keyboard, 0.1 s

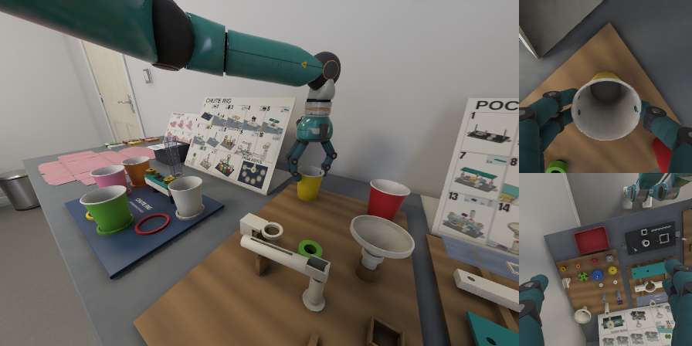R 358 -101 -208, 0 100 0, -70 0 72, 126, tips 0 -75 146, 12 74 147, -12 74 147. L 134 188 423, 0 100 0, 97 0 23, 61, tips 0 42 145, 12 -36 146, -12 -36 146. Base. Head 46 24. Camera 269, 0 41 91, 100 0 0

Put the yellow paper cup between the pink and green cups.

L> x19 thumb 0 3 1 middle 0 -1 1
